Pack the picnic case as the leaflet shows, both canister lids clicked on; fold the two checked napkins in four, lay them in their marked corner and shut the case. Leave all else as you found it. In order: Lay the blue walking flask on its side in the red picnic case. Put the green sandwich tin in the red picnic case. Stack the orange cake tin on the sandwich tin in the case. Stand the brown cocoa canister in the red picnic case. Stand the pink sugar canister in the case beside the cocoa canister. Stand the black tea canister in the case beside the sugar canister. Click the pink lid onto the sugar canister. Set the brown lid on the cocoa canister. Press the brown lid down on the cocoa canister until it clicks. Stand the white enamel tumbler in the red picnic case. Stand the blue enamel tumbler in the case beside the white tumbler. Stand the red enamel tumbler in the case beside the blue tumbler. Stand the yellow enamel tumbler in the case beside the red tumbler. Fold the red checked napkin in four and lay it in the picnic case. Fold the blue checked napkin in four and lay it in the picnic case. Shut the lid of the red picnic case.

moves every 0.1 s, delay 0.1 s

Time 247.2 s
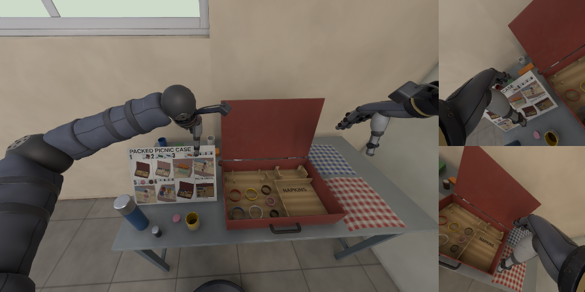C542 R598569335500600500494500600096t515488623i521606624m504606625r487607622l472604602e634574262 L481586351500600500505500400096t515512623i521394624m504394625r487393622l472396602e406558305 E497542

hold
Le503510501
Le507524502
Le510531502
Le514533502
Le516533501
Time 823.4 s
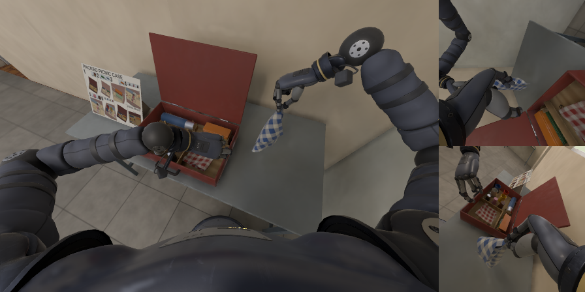C558 R551591344497600493409500541000t515541622i524546624m505538620r490543556l478542551e623572284 L497616319525577559408500538057t515489625i523417626m507417625r490460566l479461559e387585284 E497558

hold
hold
hold
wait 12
R500500500498500501500 L503499500501500500500
R500500501495500502500 L507499500
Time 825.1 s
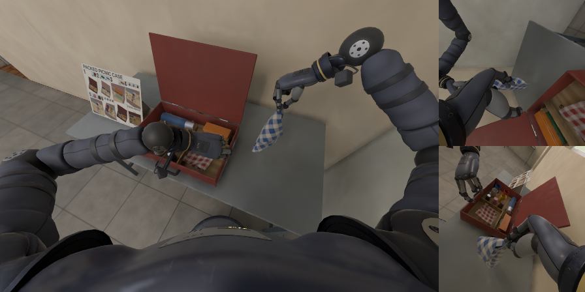C558 R551591344497600493409500541000t515541622i524546624m505538620r490543556l478542551e623573285 L498616319525577559408500538057t515489625i523417626m507417625r490460566l479461559e388585285 E497558

R500499501493500503500 L509499500502499499500
R501500502492500504500 L510499500503499499500
R501500501492500504500 L511498499503499499500
R501500501491500504500 L512498499503499499500
R500500501491500505500 L512498499503498499500
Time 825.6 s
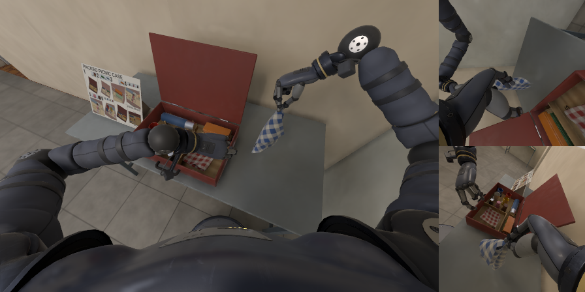C558 R551591344491597480409500541000t515542622i524546624m505538620r490543556l478542551e621574287 L503615319525574563407500537057t515489625i523417626m507417625r490460566l479461559e393589287 E497558

R500500502490500505500 L513498500504498498500
R501500502490500505500 L513498500504499498500
R501501502490500504500 L513498500504499499500
R501501501490500504500 L514498499503498499500
R500500501490500505500 L513498499503498499500
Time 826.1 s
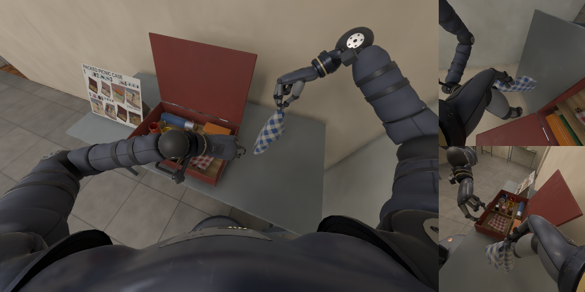C558 R551591344483591462409500541000t515542622i524546624m505538620r490543556l478542551e618576291 L510614319525568569406499534057t515489625i523417626m507417625r490460566l479461559e400595289 E497558

R500500501490500505500e496500505 L512498500504499499500
R500501502491500504500 L512498500504499498500
R501500502492500504500 L511499499503499499500
R500500501492500504500 L510499499502499499500
R500501500493500503500 L509498500502499499500
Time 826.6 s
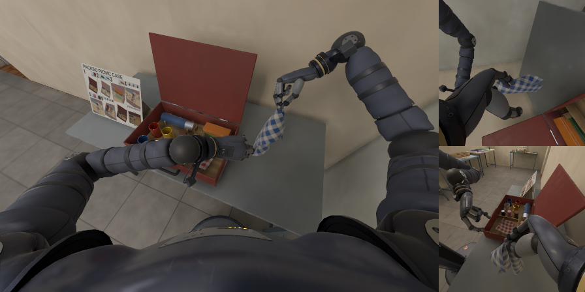C558 R551590345475581447409499541000t515542622i524546624m505538620r490543556l478542551e615576293 L516613319524564573405499532057t515489625i523417626m507417625r490460566l479461559e406599290 E497558

R500501500494500502500 L508499500502499499500
hold
R500500500 L501500499
hold
hold
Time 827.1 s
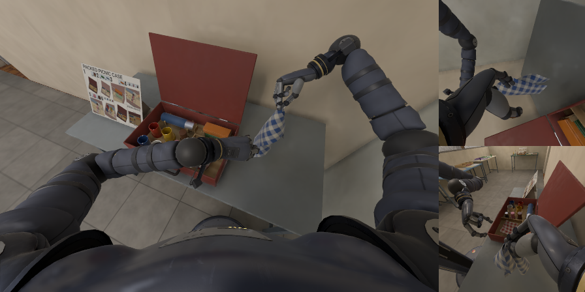C558 R551590344474577442409500541000t515542622i524546624m505538620r490543556l478542551e614577294 L519612319524562575405500531057t515489625i523417626m507417625r490460566l479461559e409601290 E497558

hold
hold
hold
hold
hold
